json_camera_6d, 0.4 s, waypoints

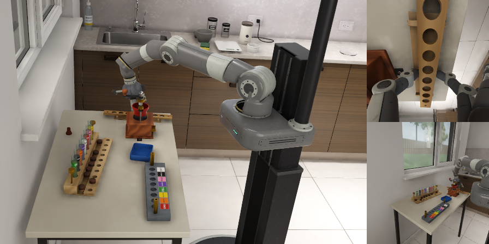R -234 -45 2315, 15 88 46, -1 -46 89, 39, tips 0 -33 176, 30 124 157, 0 29 178, -30 124 157. Base. Camera 1059, 9 -89 -45
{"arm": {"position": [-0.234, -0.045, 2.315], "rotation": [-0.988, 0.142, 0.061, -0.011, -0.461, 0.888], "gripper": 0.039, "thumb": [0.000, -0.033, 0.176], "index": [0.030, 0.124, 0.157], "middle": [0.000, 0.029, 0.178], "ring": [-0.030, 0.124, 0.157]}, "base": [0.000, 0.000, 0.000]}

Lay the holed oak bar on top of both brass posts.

{"arm": {"position": [-0.234, -0.045, 2.315], "rotation": [-0.988, 0.142, 0.062, -0.011, -0.462, 0.887], "gripper": 0.020, "thumb": [0.000, -0.011, 0.169], "index": [0.030, 0.111, 0.168], "middle": [0.000, 0.000, 0.168], "ring": [-0.030, 0.111, 0.168]}, "base": [0.000, 0.000, 0.000]}
